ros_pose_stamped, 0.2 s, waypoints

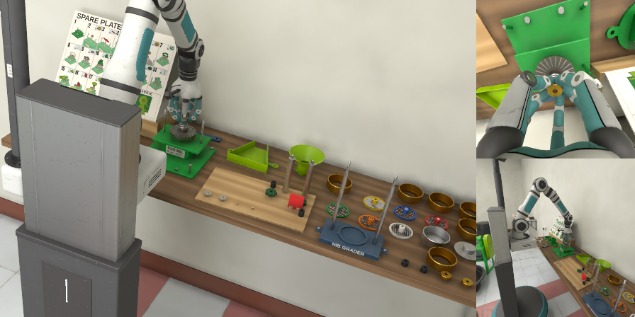R 539 5 139, 0 0 -100, 92 39 0, 19, tips 0 -18 146, 15 -9 145, 14 8 145, -3 17 145, -18 0 146. Base. Camera -1106 -655 1119, 82 22 -53, 34 -93 13
pose: {position: {x: 0.5393, y: 0.0047, z: 0.1387}, orientation: {x: 0.552, y: 0.834, z: 0.000, w: 0.001}}
gripper: {position: 0.0185}
thumb: {thumb_x: 0.0000, thumb_y: -0.0180, thumb_z: 0.1455}
index: {index_x: 0.0147, index_y: -0.0086, index_z: 0.1446}
middle: {middle_x: 0.0145, middle_y: 0.0079, middle_z: 0.1451}
ring: {ring_x: -0.0027, ring_y: 0.0171, ring_z: 0.1445}
little: {little_x: -0.0182, little_y: 0.0000, little_z: 0.1460}
base: {forward: 0.0000, left: 0.0000, turn_left: 0.000}

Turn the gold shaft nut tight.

pose: {position: {x: 0.5391, y: 0.0046, z: 0.1399}, orientation: {x: 0.557, y: 0.830, z: 0.001, w: 0.000}}
gripper: {position: 0.0221}
thumb: {thumb_x: 0.0010, thumb_y: 0.0110, thumb_z: 0.1255}
index: {index_x: -0.0153, index_y: 0.0144, index_z: 0.1156}
middle: {middle_x: -0.0179, middle_y: -0.0154, middle_z: 0.1132}
ring: {ring_x: 0.0058, ring_y: -0.0214, ring_z: 0.1145}
little: {little_x: 0.0258, little_y: -0.0063, little_z: 0.1104}
